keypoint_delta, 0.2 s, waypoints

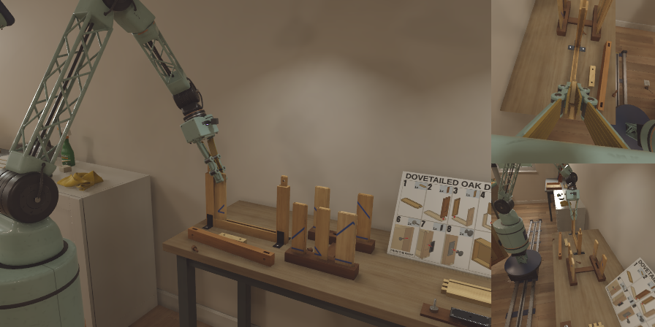R -99 460 1538, 39 89 -23, -51 0 -86, 11. Base. Camera 673, 0 26 97, 100 0 0

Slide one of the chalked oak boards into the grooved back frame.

R499502500512500521486500478 B500500500
